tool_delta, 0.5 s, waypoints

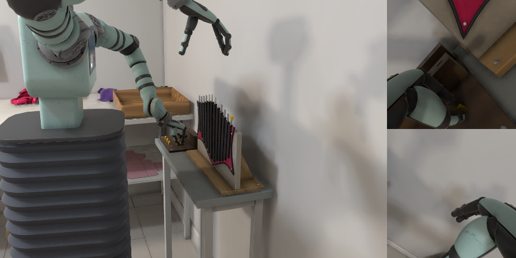R 24 98 928, 0 100 0, 99 0 14, 81, tips 13 -10 103, 18 89 104, 3 90 105. L -58 566 1639, 8 100 3, -94 9 -33, 0, tips 13 -30 105, 14 -46 106, 5 -37 62. Base. Camera 581, 0 29 96, 100 0 0

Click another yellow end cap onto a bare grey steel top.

R500500500500500500500t500500500 L500500500500499500500t501494498i501509498m500500498 B500500500
